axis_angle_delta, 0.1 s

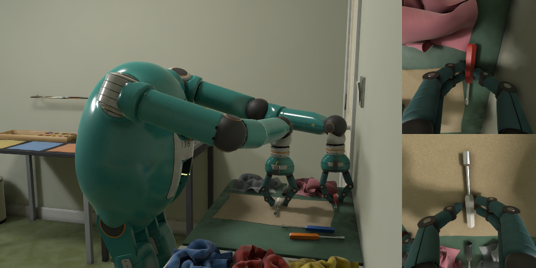R 436 16 843, 0 -1 -100, -100 -1 0, 24, tips 0 -21 146, 12 20 147, -12 20 147. L 610 112 840, 5 0 -100, 100 0 5, 13, tips 0 16 146, 12 -14 147, -12 -14 147. Base. Camera 572 -1354 1299, -27 95 -17, 96 27 -1

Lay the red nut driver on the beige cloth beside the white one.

right position: 0.0 0.0 0.0; gripper: 2.8; thumb: 0.0 -0.2 0.0; index: 0.0 0.2 0.0; middle: 0.0 0.1 0.0
left position: 0.0 0.0 0.0; gripper: 0.0; thumb: 0.0 -1.5 -0.6; index: 0.0 1.1 -0.4; middle: 0.0 1.2 -0.5
base: 0.0 0.0 0.0
